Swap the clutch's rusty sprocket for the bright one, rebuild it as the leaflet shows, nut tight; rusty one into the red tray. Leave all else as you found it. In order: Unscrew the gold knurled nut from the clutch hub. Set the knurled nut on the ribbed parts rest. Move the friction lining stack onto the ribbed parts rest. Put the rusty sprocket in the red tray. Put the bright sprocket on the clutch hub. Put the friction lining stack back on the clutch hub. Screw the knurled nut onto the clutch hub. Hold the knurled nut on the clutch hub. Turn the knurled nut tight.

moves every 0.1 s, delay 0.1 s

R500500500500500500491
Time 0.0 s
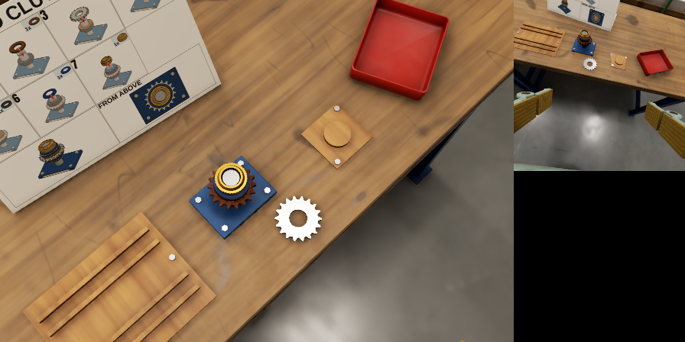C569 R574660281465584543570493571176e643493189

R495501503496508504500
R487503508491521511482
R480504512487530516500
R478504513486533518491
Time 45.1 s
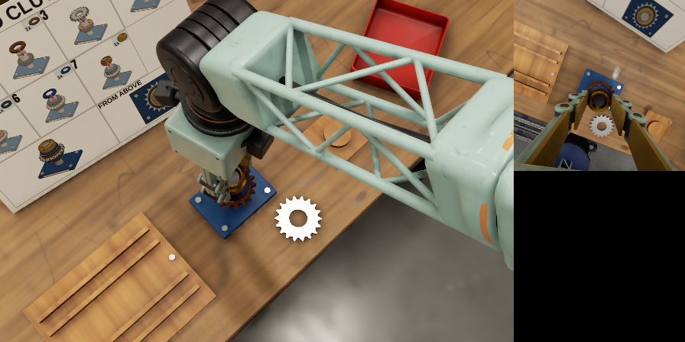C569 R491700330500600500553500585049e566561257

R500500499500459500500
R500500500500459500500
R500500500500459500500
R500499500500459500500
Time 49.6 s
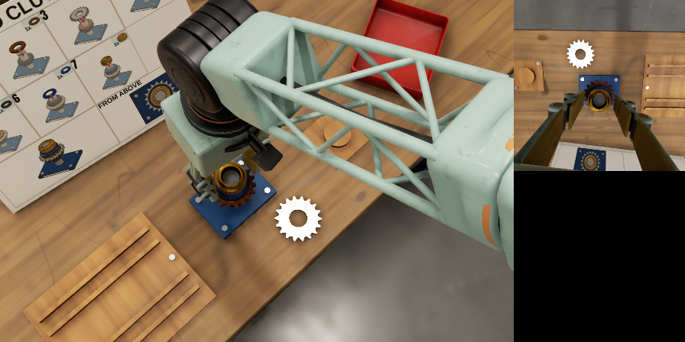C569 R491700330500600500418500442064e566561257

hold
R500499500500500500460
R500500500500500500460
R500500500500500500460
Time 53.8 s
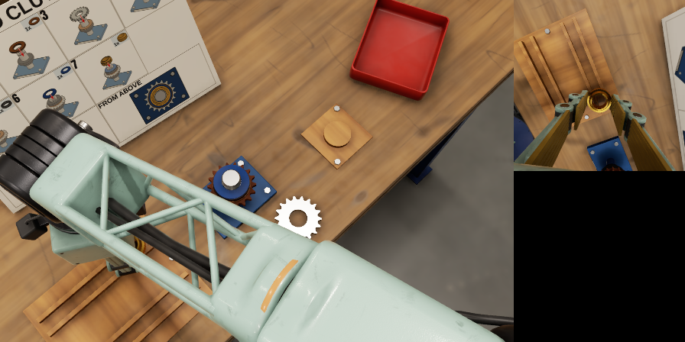C569 R451716307501600500482501598048e540585246

R500507500
R500505500
hold
R500500500
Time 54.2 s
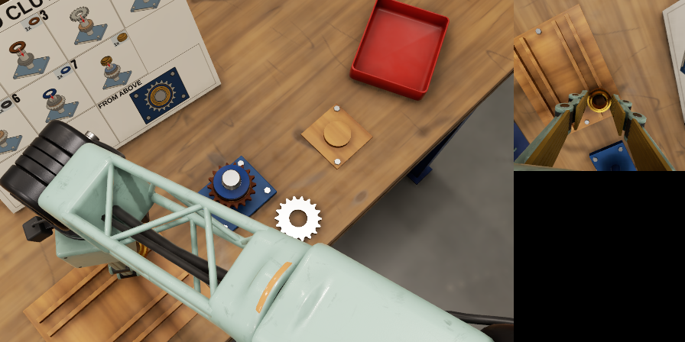C569 R451720307500600500484500599048e540586246

hold
hold
R500500500500500500515
hold
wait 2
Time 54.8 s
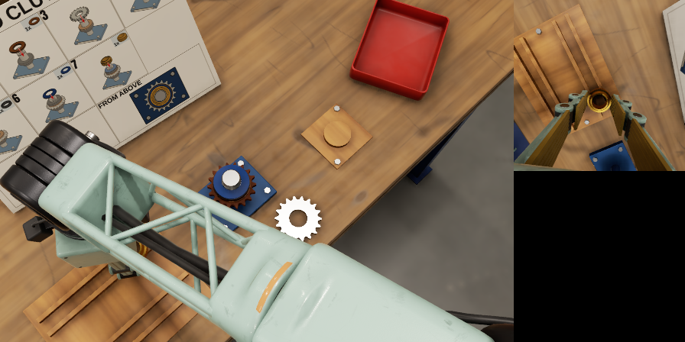C569 R451720307500600500484500599049e540587246

hold
hold
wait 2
R500490500
R501478500499501501503
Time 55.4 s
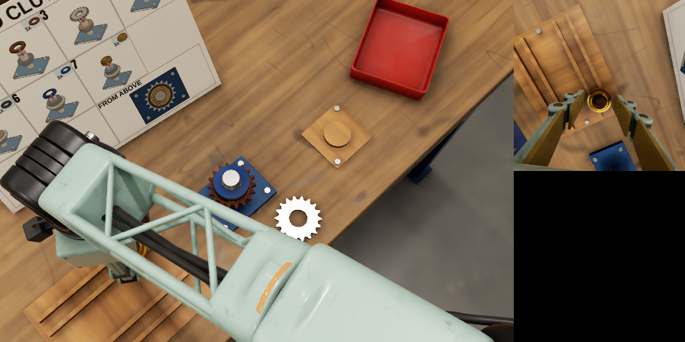C569 R451720307500600500484500599064e540587246

R503469501499504507500
R506468503498507513503
R512467506498508517500
R517469509498508518500
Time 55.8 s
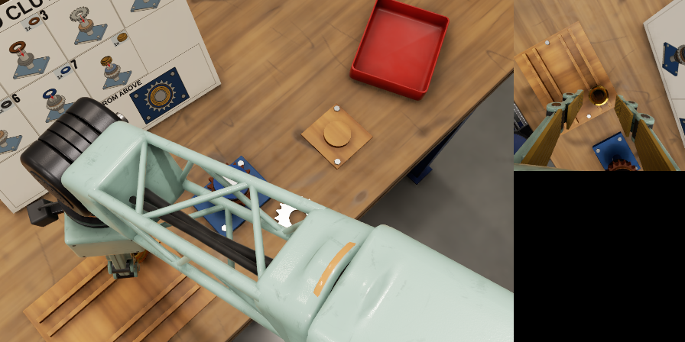C569 R453707308488599500491499600068e547574245

R523473512498509518500
R527477514498509518505
R527483514499508516500
R526487513500507514500
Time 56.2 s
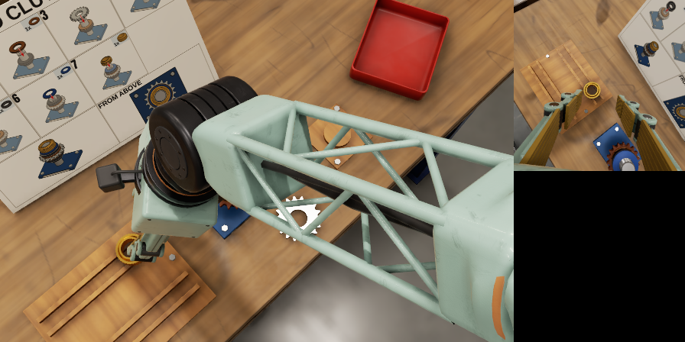C569 R462697313462593502504499600073e565553246

R523491512500506512500
R520494511500505511500
R517496510500505509500
R516497508501505508500
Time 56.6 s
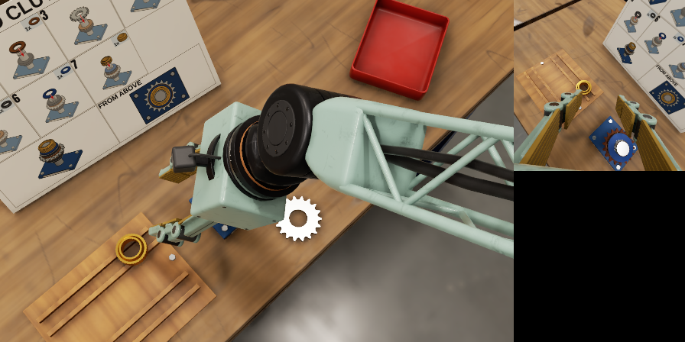C569 R471693317448585507512500599073e577543248

R517497508501504508500
R516498508501504508500
R516498508501504508500
R515498507501504508500
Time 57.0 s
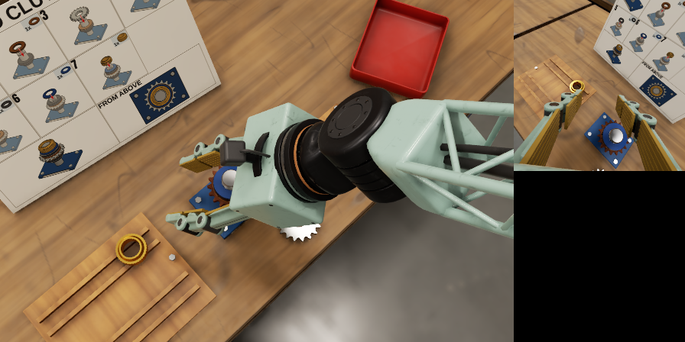C569 R479692321438577513520500598073e584540250

R516499508502504508500
R517501510502504509500
R518502510502505510500
R518503511503505510500
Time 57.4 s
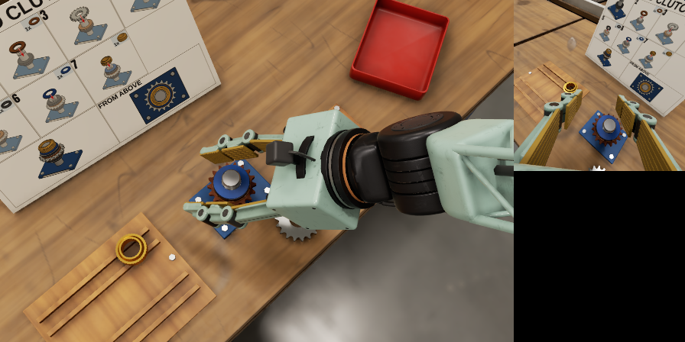C569 R486691325429568519526500596073e589539253

R518506509503505510500
R518509510503506511500
R513508508503505508500
hold
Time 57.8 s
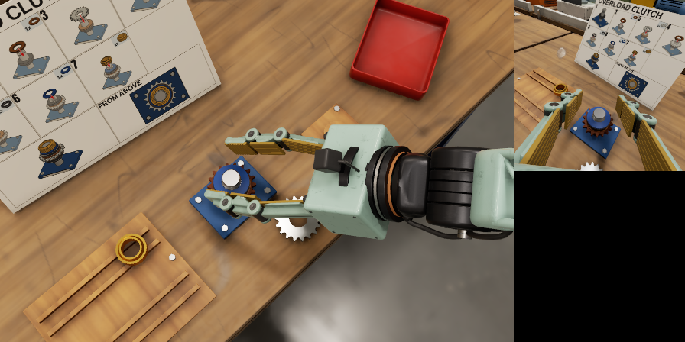C569 R494694329422556528534500594073e592542259

hold
hold
R500512500
R500523499
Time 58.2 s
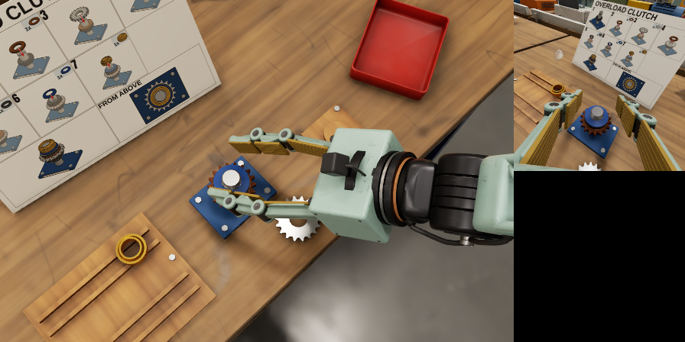C569 R494695329422555530535500594073e592543260

R499527500
R500521499
R500514500
R500510500
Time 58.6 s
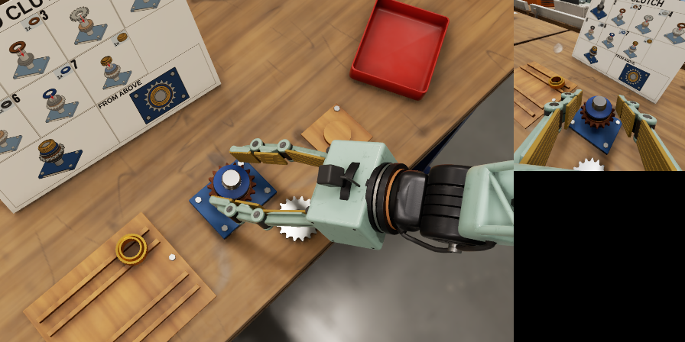C569 R494705329422555529535500594073e589550265

hold
R500502500
R500500500
R500500500500500500460
R500499500500500500460
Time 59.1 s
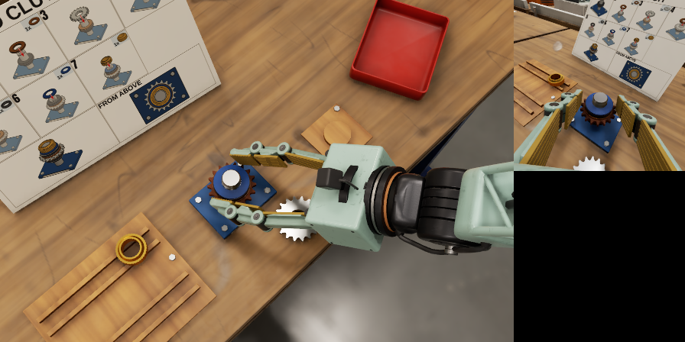C569 R494707329422555529535500594073e588552266

R500500500500500500460
R500500500500500500460
R500500500500500500460
R500500500500500500490
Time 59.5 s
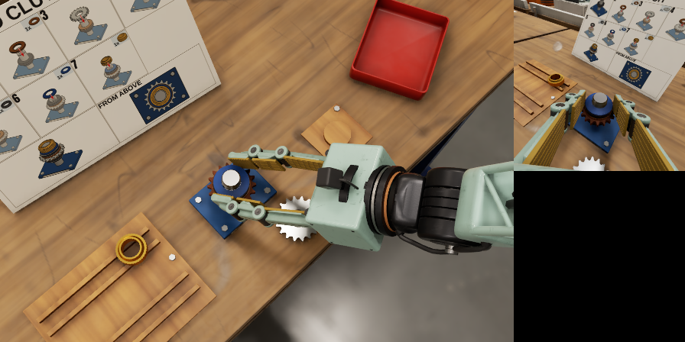C569 R494707329422555529535500594059e588552266

R500500500500499500490
R500500500500499500490
R500500500500500500500
hold
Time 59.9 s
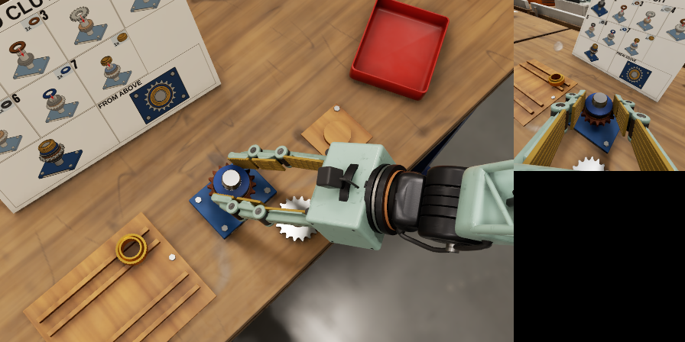C569 R494707329421555529534500594058e588552266

hold
hold
hold
R500493500
R500485500
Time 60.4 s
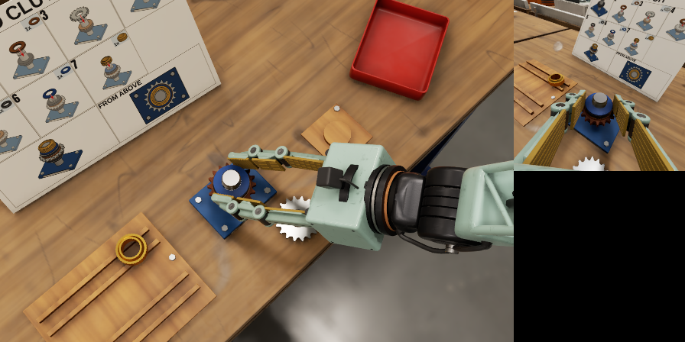C569 R494706329422555529535500594058e588552266

R500480499
R500480499
R500481500
R500481499
